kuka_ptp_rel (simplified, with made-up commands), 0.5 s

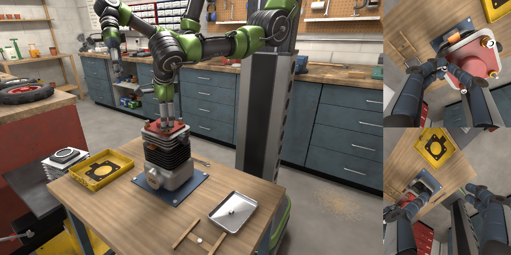R joints 22 15 107 41 -106 121, 535 -335 385, 0 0 -100, -59 -81 0, 70, tips 0 -45 145, 12 43 147, -12 43 146. L joints -22 33 58 39 -97 78, 584 -59 256, 4 -1 -100, -58 -81 -1, 0, tips 0 8 145, 12 -9 146, -12 -9 145. Torso joints 830. Base. Camera 1027 395 549, -70 -56 -44, -61 79 -4

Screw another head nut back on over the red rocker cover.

R: PTP_REL {A1 0.02, A2 -0.07, A3 0.17, A4 0.02, A5 -0.05, A6 0.03}
R: GRIP(70.4)
L: PTP_REL {A1 -0.71, A2 4.56, A3 -8.02, A4 -5.86, A5 -6.97, A6 -17.68}
L: GRIP(0.0)
